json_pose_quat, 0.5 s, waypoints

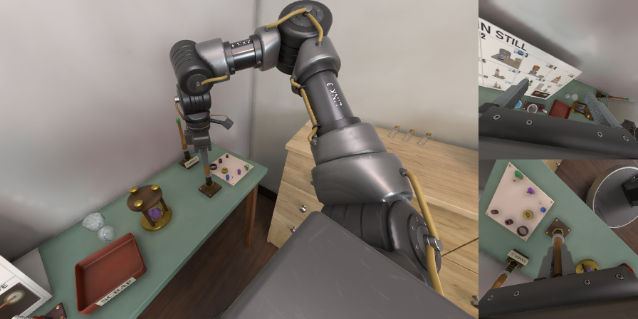R 499 -250 150, 0 0 -100, -89 45 0, 12. L 487 347 328, 59 -23 -78, 22 -88 43, 110. Base. Head -42 39. Camera 113 -57 492, 58 -52 -63, -67 -74 0
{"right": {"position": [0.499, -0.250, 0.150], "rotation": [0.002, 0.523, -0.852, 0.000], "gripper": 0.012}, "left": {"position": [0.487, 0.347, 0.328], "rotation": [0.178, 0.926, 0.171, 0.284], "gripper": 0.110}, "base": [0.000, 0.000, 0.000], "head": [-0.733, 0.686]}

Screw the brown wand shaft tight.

{"right": {"position": [0.499, -0.249, 0.148], "rotation": [0.001, -0.004, -1.000, -0.002], "gripper": 0.000}, "left": {"position": [0.488, 0.347, 0.328]}, "base": [0.000, 0.000, 0.001], "head": [-0.731, 0.685]}
